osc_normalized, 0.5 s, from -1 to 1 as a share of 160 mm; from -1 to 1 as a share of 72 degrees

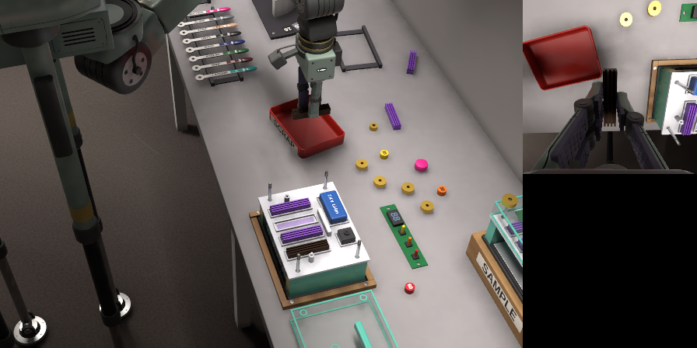R 574 -163 168, 0 0 -100, -5 -100 0, 15. Base. Camera 164 -1179 1135, 20 65 -73, 96 -29 0

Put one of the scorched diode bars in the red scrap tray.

[0.180, 0.383, -0.441, 0.000, 0.003, -0.011, 0.84, 0.000, 0.000, 0.000]
